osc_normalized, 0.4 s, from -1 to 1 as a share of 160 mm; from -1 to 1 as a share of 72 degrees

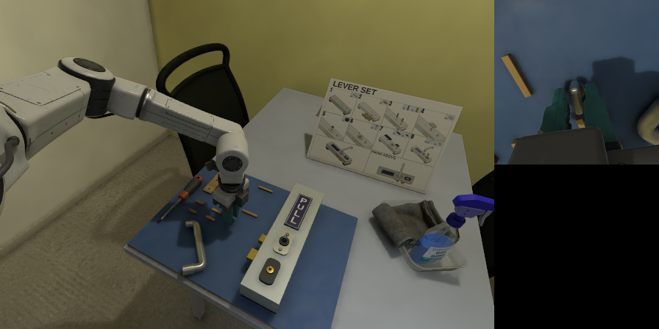R 664 -282 795, 0 -1 -100, -77 63 -1, 19. Base. Camera 165 -265 1415, 76 -8 -65, -5 -100 6

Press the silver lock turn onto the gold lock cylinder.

[0.000, 0.000, -0.047, 0.000, 0.003, -0.001, 0.96, 0.000, 0.000, 0.000]
